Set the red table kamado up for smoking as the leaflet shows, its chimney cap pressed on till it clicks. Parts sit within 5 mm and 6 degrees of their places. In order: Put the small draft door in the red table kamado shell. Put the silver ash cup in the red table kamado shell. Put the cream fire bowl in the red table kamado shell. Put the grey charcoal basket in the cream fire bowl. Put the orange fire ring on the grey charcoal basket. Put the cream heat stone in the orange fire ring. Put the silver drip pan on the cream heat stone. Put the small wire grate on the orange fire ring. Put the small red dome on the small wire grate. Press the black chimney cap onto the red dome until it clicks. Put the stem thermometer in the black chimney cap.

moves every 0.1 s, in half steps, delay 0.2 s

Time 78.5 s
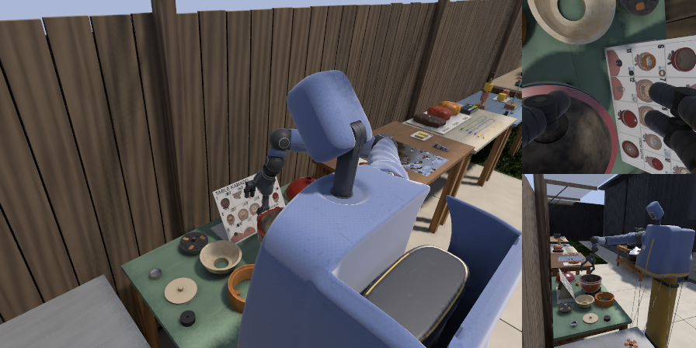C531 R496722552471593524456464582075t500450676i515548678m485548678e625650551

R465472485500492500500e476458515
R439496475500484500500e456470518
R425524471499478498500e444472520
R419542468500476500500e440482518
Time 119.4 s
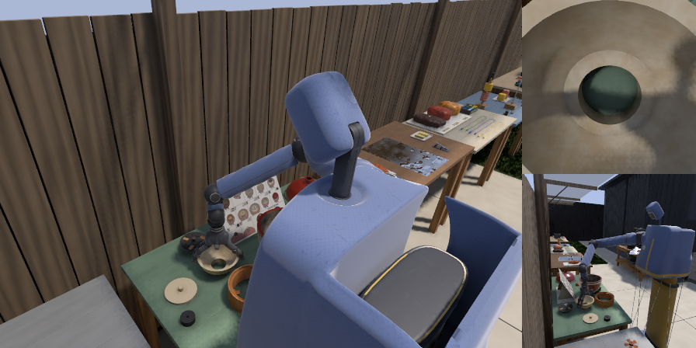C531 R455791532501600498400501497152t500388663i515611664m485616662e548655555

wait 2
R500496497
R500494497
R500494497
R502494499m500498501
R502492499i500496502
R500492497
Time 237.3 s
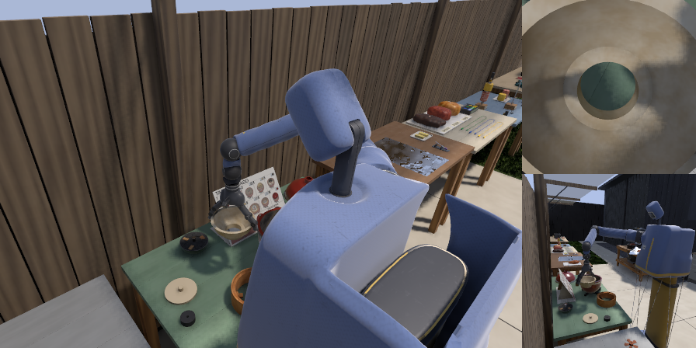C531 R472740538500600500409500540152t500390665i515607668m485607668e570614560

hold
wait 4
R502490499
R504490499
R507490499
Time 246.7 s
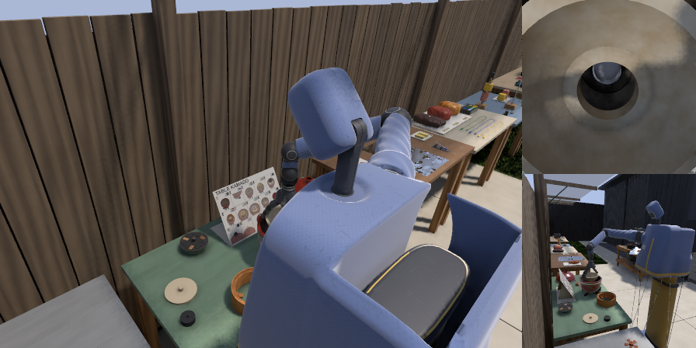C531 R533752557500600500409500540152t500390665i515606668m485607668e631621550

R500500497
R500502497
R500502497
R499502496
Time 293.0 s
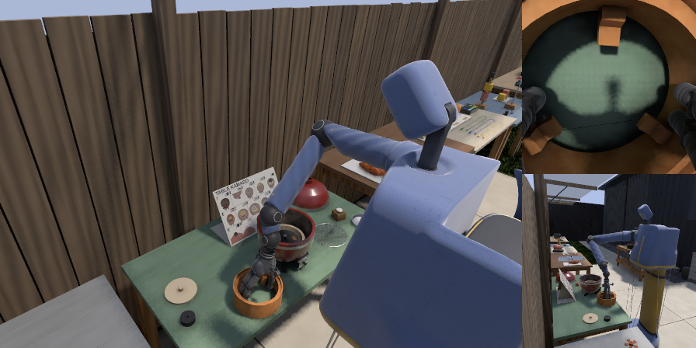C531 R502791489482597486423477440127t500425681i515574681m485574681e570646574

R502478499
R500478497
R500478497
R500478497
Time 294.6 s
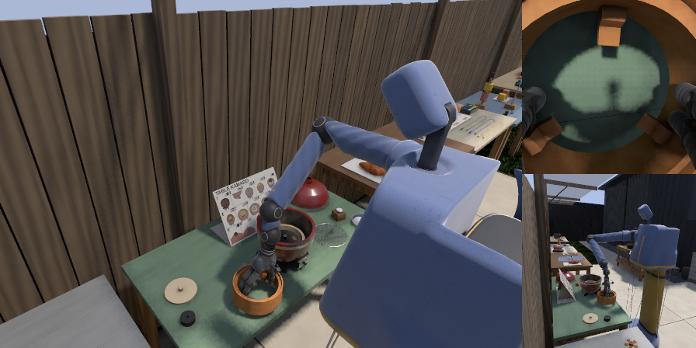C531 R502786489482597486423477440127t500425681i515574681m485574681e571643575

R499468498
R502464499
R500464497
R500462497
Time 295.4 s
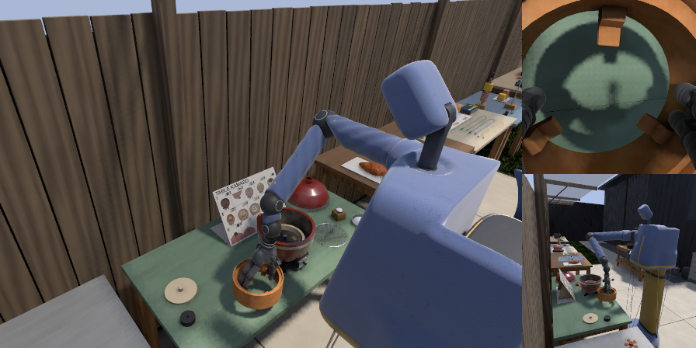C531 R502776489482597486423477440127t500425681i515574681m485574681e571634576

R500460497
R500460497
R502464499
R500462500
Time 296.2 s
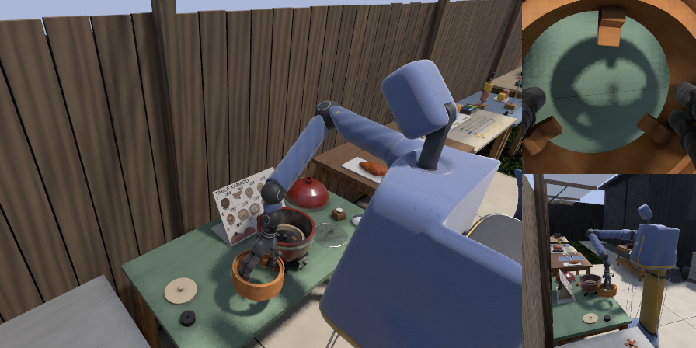C531 R502763489482597486423477440127t500425681i515574681m485574681e572624577

R500460500
R503460500
R501460502
R503462503
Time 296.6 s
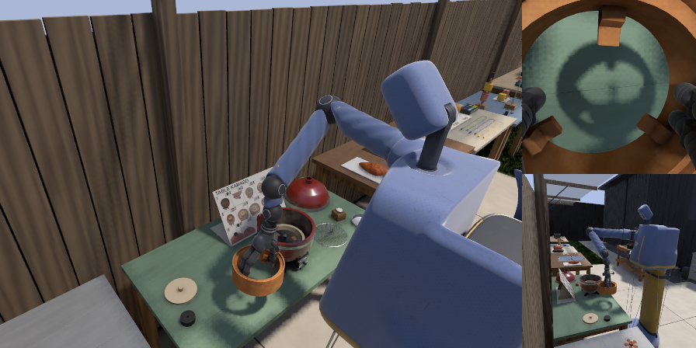C531 R502757489482597486423477440127t500425681i515574681m485574681e573618577

R503462503
R504460505
R505460506502498499500
R505462509e515466503
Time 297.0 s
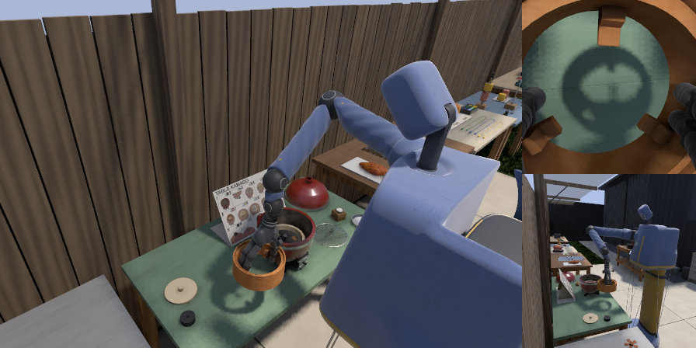C531 R502750490482597486423477440127t500425681i515574681m485574681e576614578

R507462512
R510460518
R512462524
R516462529502498499500
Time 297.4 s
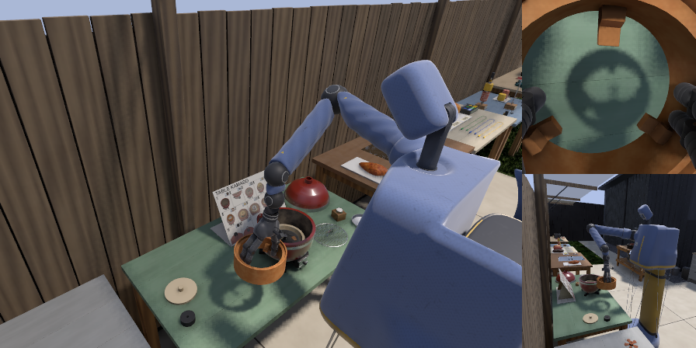C531 R503745493483598486423478440127t500425681i515574681m485574681e578609578

R518464534
R519468539e553474514
R521476545e554478513
R522480549502498499500
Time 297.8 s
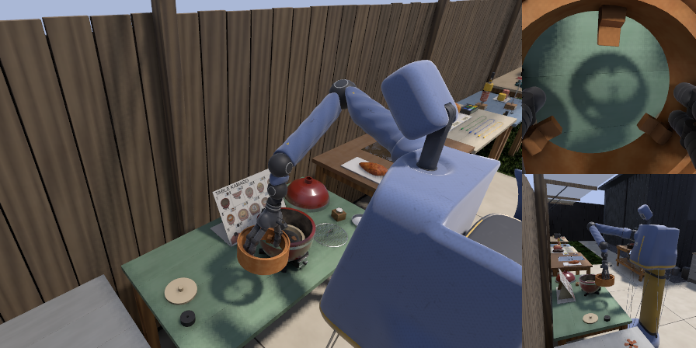C531 R507738501483598486424478439127t500425681i515574681m485574681e589603581

R523486551
R525488549
R525492549502500499500
R525492549e554492510
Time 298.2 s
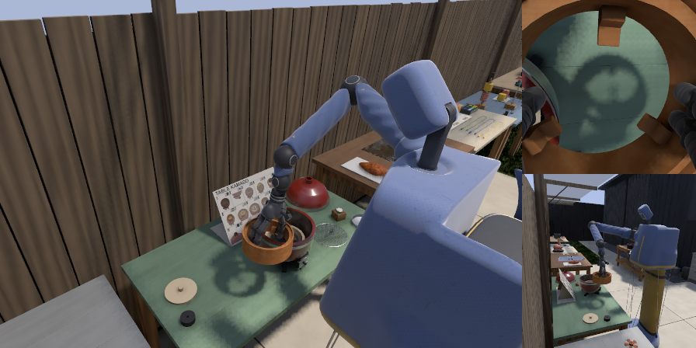C531 R512736512484598486425479438127t500425681i515574681m485574681e601601584

R525492549e552492507
R522492549502500499500e549494506
R525494549
R525494549503498500500
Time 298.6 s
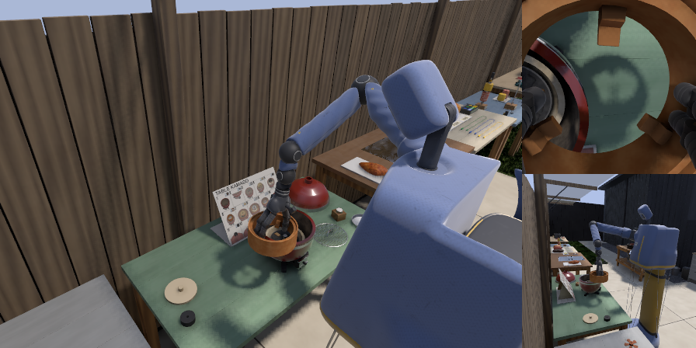C531 R518737524485598487425479437127t500425681i515574681m485574681e612601586

R525494549
R523492551502500499500
R522492549e540492501
R522492546502500499500
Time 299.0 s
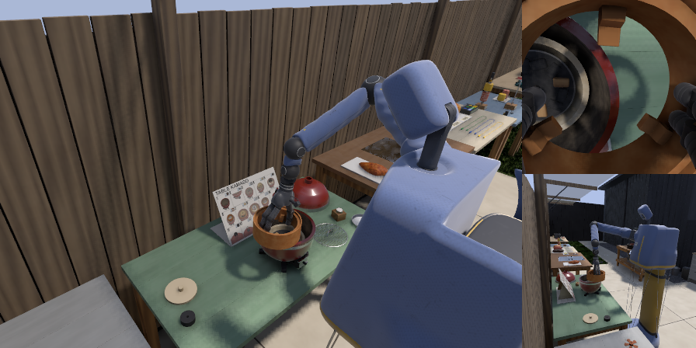C531 R523738535485598487426480436127t500425681i515574681m485574680e623602588

R521492542
R519492539e541518503
R518492534502500499500e542530504
R515492531e539524504
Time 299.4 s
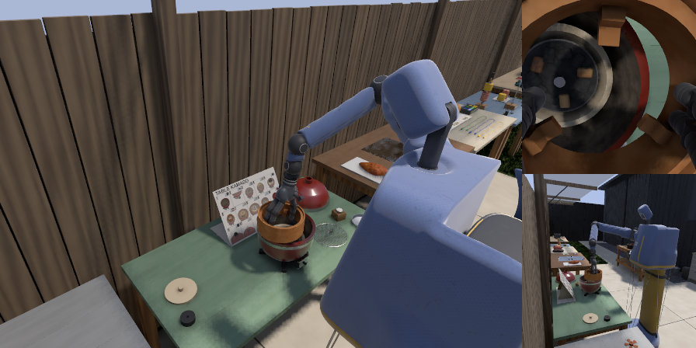C531 R528739546486598487426481436127t500425681i515574681m485574680e631602588

R513492525
R512490521503500500500
R508490516
R506488513502500499500
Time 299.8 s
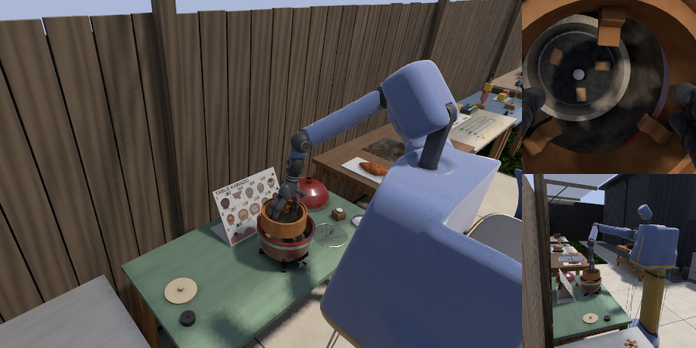C531 R531739553486598487426481435127t500425681i515574681m485574680e637606588

R505488509
R504490505
R503490500
hold
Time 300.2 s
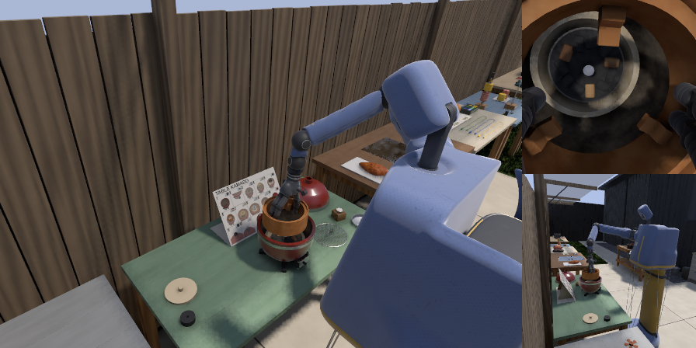C531 R532739556486598488426482435127t500425681i515574681m485574680e638606588

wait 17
Rm500555471
hold
hold
hold
hold
hold
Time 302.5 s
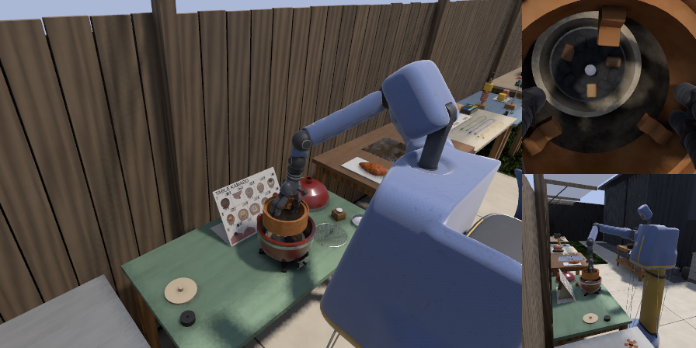C531 R532740556486598488426482435127t500425681i515574681m485574681e639606588

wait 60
R502490499
R503494497
R506500498
R509504498
R510508500
R507514499
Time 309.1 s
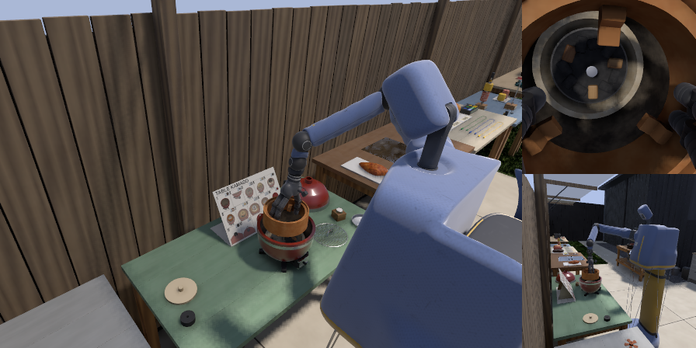C531 R533742557486598488426482435127t500425681i515574681m485574681e639607589

R504518499e498512501
R503522497e500512503
R500522497
R500522497e508532504
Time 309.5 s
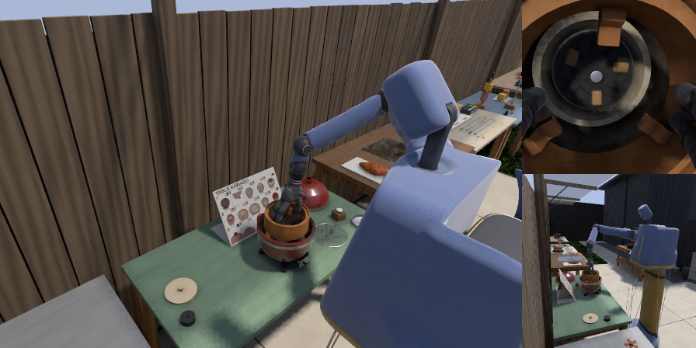C531 R534748557486598488426482435127t500425681i515574681m485574681e639611589

R503524497e515550503
R504524499
R500520497
R499516496
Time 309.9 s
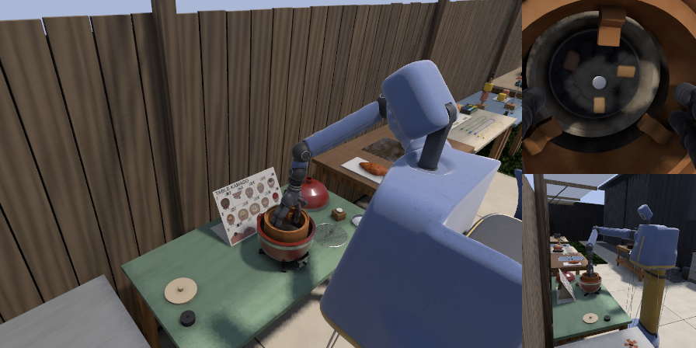C531 R535755557487598488426482435127t500425681i515574681m485574681e639617590

R497510497
R500506497
R502500499
R503496497
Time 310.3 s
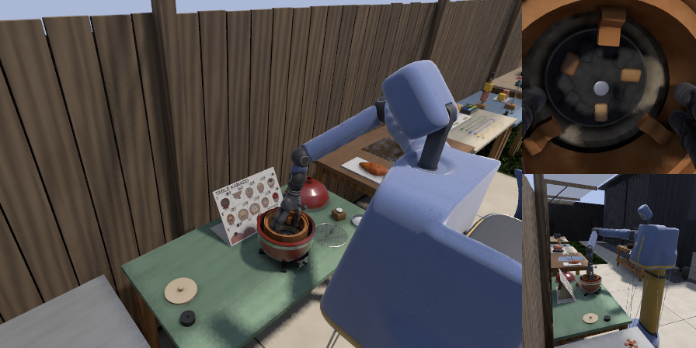C531 R534761557486598488426482435127t500425681i515574681m485574681e638622590

hold
R500490497
hold
hold
hold
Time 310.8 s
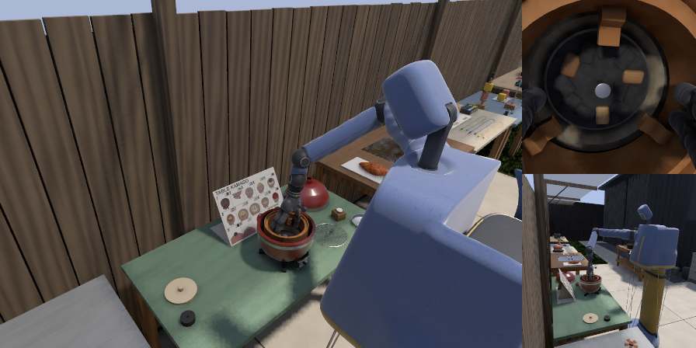C531 R535763557486598488426482435127t500425681i515574681m485574681e637623590

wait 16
R500490497
R500494497
R500500497
R502502499
R502504499
R500502497
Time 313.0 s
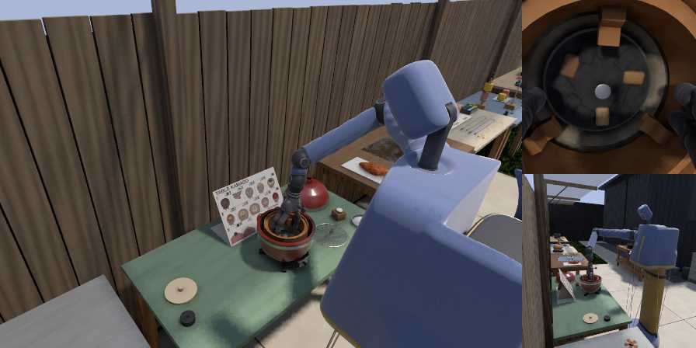C531 R535764557486598488426482435127t500425681i515574681m485574681e637624590

R500500497
R502498499
R502498499
hold
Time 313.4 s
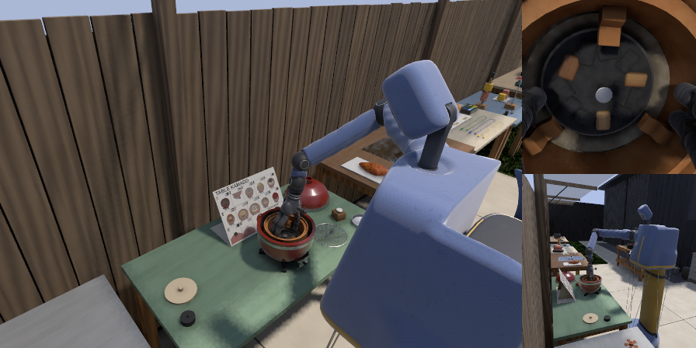C531 R535766557486598487426481435127t500425681i515574681m485575681e638626590

hold
hold
Rt500467484i500542481m500541481
Rt500493494i500508495m500507495
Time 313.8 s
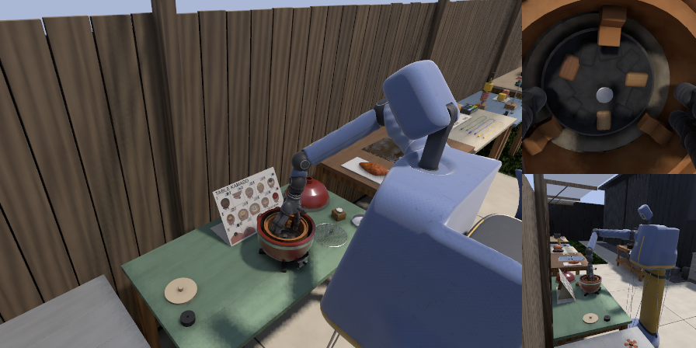C531 R535766557486598487426481435127t500425681i515574681m485575681e638626590

Rt500500495i500499497m500498497
Rt500504496i500496497m500494498
Rt500504498i500497499m500501500
Rt500505500i500494501m500492501
Rt500514501i500486501m500484501
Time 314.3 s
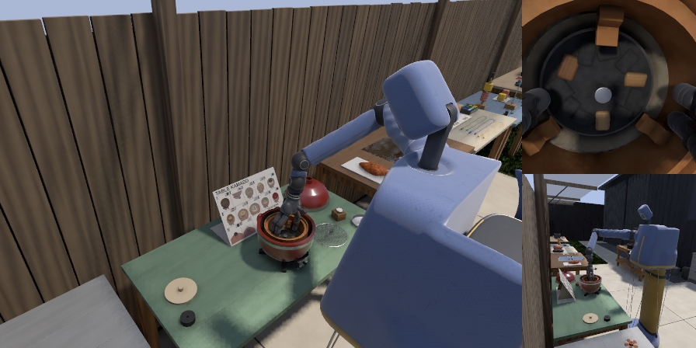C531 R534766557486598487426481435116t500432677i515570678m485570678e637626590

Rt500519501i500482502m500479501
Rt500519499i500483500m500482500
Rt500490499i500506499m500507499
hold
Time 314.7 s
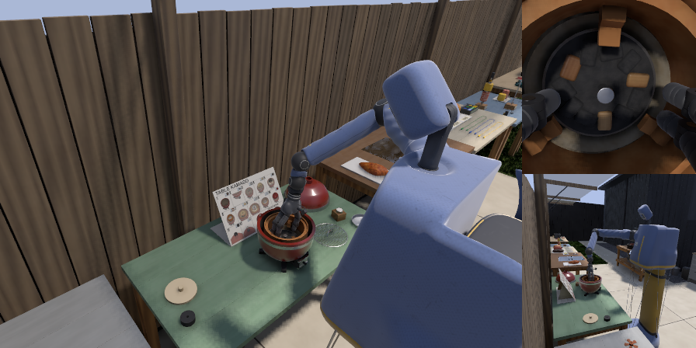C531 R535766557486598488426482435085t500448678i515556679m485555679e637626590

hold
hold
R492484491t500501500i500499500m500499500
R489468486t500508500i500496500m500496500
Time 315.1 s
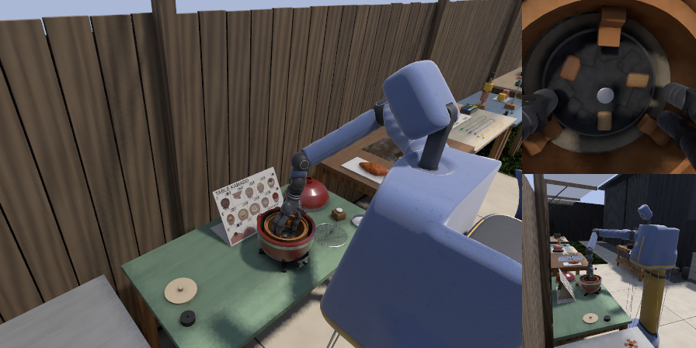C531 R535766557486598488426482435106t500435677i515564678m485563678e637626590

R490448488i500495500m500495500
R496430493t500504500i500495500m500495500
R499412496i500495500m500495500e519452498
R500402497i500496500e520442496
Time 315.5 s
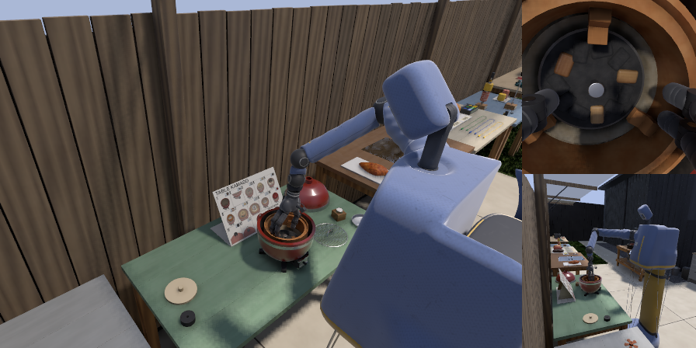C531 R533758555486598488426482435096t500441677i515560678m485560678e638621590

R497402497t500501499
R497412497t500498499i500499500
R497432497t500503500i500496500m500496500
R499454496t500501500i500499500m500499500
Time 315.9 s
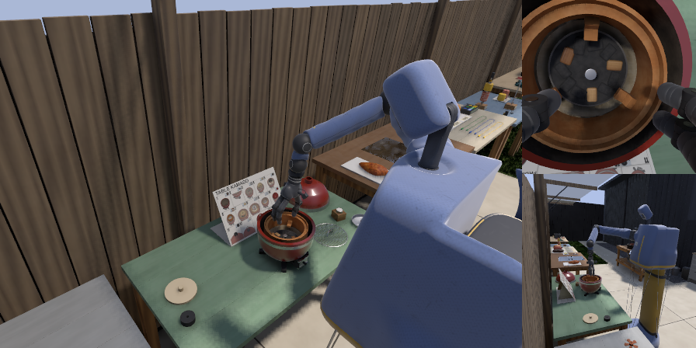C531 R533740555486598488426482435092t500441677i515556678m485556678e641612589

R500476497t500505500i500497500m500497500
Rt500501500i500501500m500501500
hold
Rt500499500
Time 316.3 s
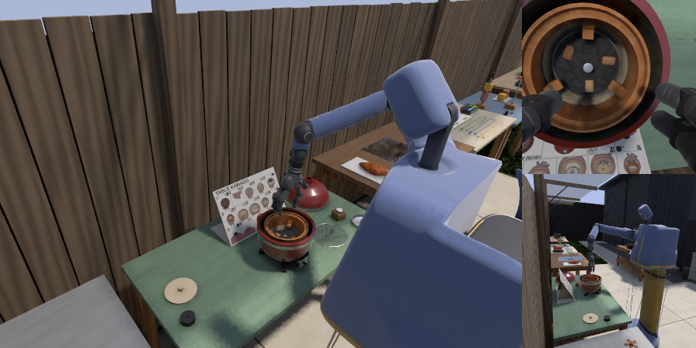C531 R533730555486598488426482435087t500444677i515554678m485554678e643607588

R499494496t500504500i500496500m500496500
R498476494t500512500i500488500m500488500e503486497
R490460490500502500500e500478497
R463470476500508503500t500512500i500488500m500488500e480490501
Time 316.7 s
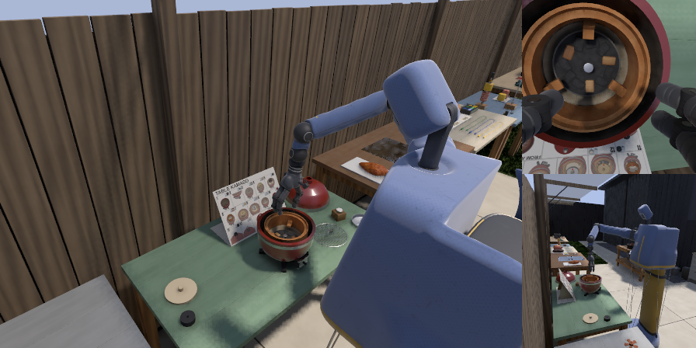C531 R533729555486598488426482435085t500445677i515553678m485553678e643605588

R434492461499514506500t500512500i500488500m500488500e448506503
R418516451498518507500t500512500i500488500m500488500e431522504
R414534449496520508500t500501500i500499500m500499500e429536504
R415542450496520508500t500507499i500494499m500495499e434544505
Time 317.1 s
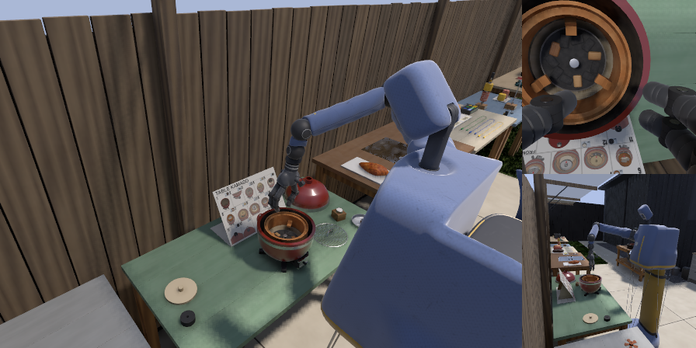C531 R522725549483598488422479441055t500461677i515538678m485538678e632605588

R417542449496520511500t500504500i500496500m500496500e433546500
R414542446496522511500t500506499i500495499m500495499e432548499
R414540446495520509500t500513497i500490498m500489498e429552496
R416542447495520509500t500502500i500498500m500499500e432550493
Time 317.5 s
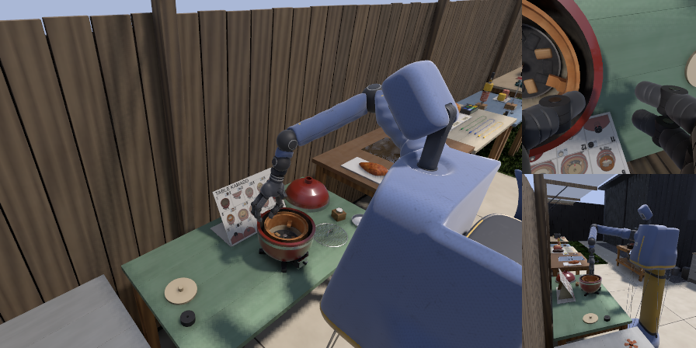C531 R503735539475596489415473454042t500468676i515532678m485532678e615614588

R414542449496520511500t500508498i500494499m500494499
R414542449496520511500t500494502i500503501m500503501
R414542446493520511500i500502501m500502501e436558485
R414542449493520511500e434558479
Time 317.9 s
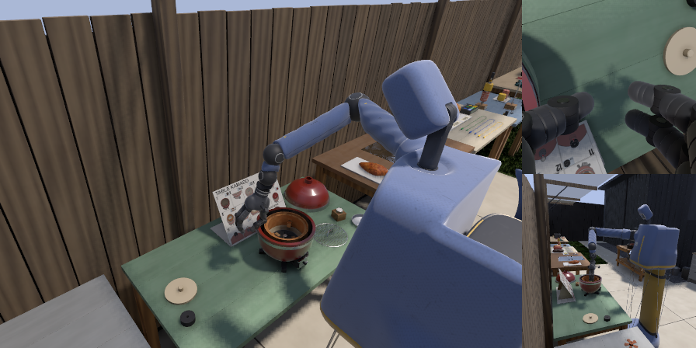C531 R484744528468594489411466469029t500475675i515527677m485527677e598625586

R414542449493520511500e434558476
R416542447493520511500
R414542449494518508500
R414542452493518504500e428558463
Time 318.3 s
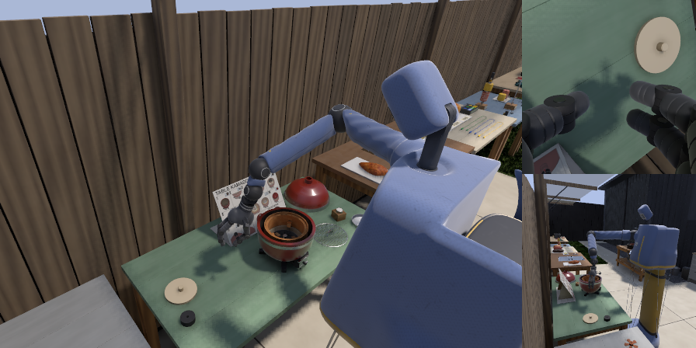C531 R465754517461591489410459484037t500469677i515529678m485529678e582636580

R414542449493520501500e423552457
R414542449493518501500e425552453
R414542449493518501500e423552447
R421542454493518501500e431550448
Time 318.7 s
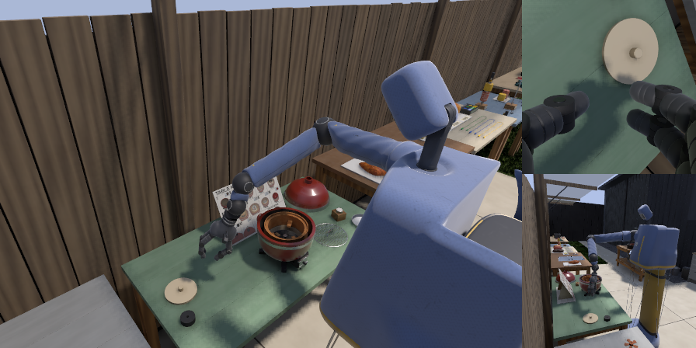C531 R446763506458590489409458500038t500469677i515529678m485529678e564647570

R431542460494516499500
R456540474497510500500
R481538487
R496522498
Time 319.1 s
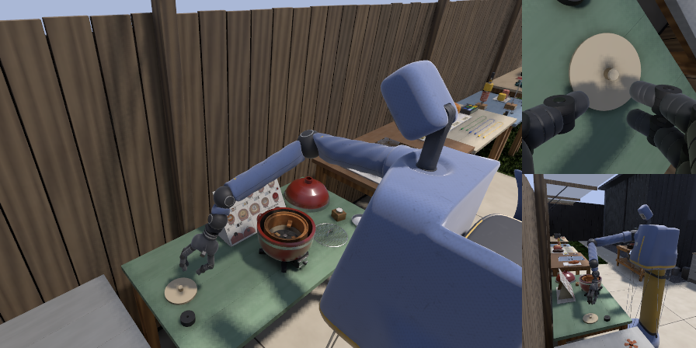C531 R429773497458590489410459513038t500469677i515529678m485529678e551657560

hold
hold
hold
R493506495499500493500t500501500
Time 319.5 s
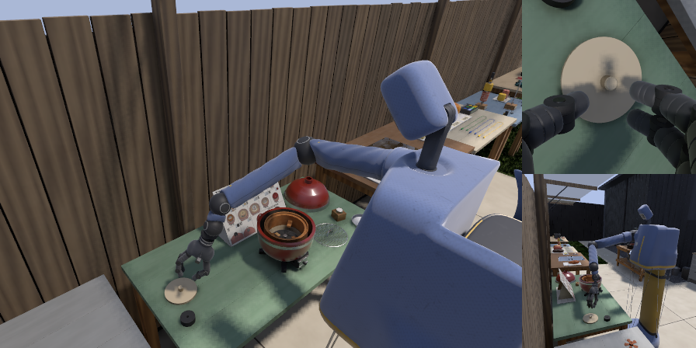C531 R428777496457590490410459513038t500469677i515529678m485529678e551659559

R486514496500500484500t500504499i500497499m500497499
R478520495501498476500t500502500i500498500m500498500
R473526496500498469500t500504499i500497499m500497499
R469530494502498465500t500499500i500501500m500501500e399492405
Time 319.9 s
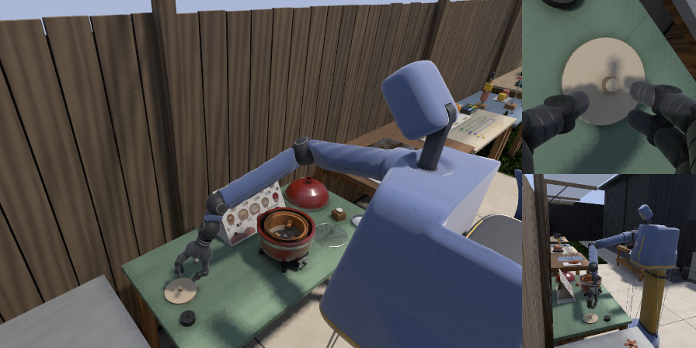C531 R426780496465593489407466513035t500471676i515528678m485528678e543659553

R471532493502498465500t500499500i500500501m500500501
R474534493502500467500i500501501m500500501
R482538494503500475500t500502500i500498500m500498500
R491538495503500487500t500504499i500497499m500497499
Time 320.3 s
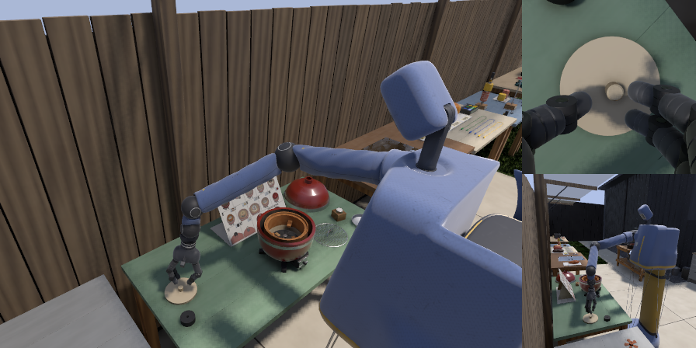C531 R421786495486598489401488512034t500471676i515528678m485528678e528658538

R497534500502500496500t500502501i500498500m500498500
R501520502t500503499i500496499m500496499
Rt500499500i500501500m500501500
Rt500499500i500500501m500501500
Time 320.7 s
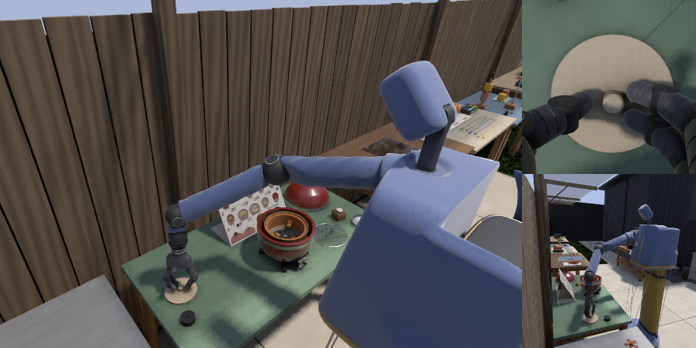C531 R419796495499599489401500512029t500474676i515526678m485526678e518664521

Rt500503501i500497501m500497501
hold
Rt500504500i500494499
Rt500505500i500494500m500494500
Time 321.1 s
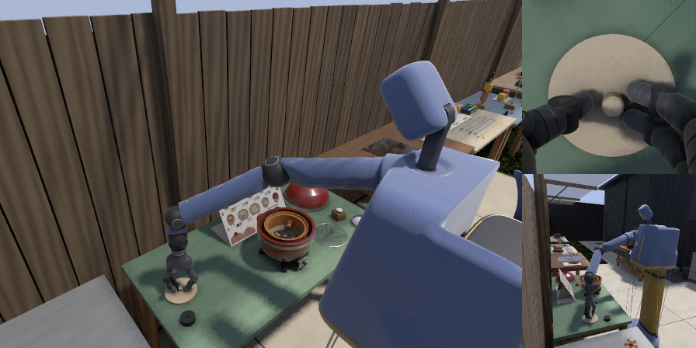C531 R419796495498599489401500511027t500475677i515524679m485524678e518664521

Rt500505500i500494500m500494500
Rt500505500i500495500m500494500
Rt500505500i500494500m500499500
Rt500501500i500494500m500500499
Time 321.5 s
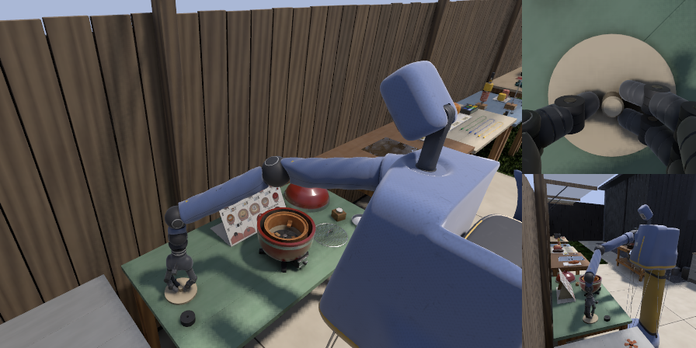C531 R419796495498599489401500512015t500481677i515517678m485519679e518664521

Ri500494500
Rt500505498i500497498m500493498
Rt500513495i500492496m500488497
Rt500517493i500490495m500486496
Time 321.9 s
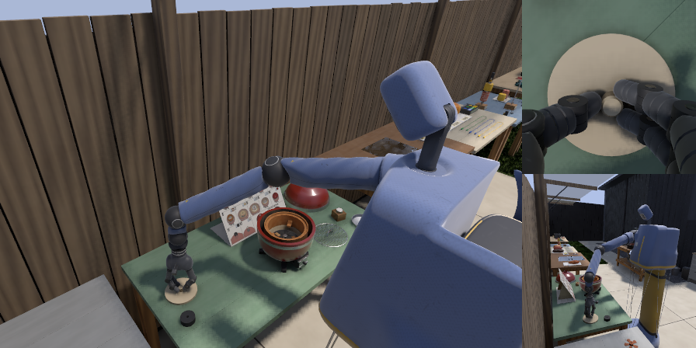C531 R419796495498599489401500512011t500481677i515513679m485518678e518664521

hold
Rm500487495
hold
hold
R502476499
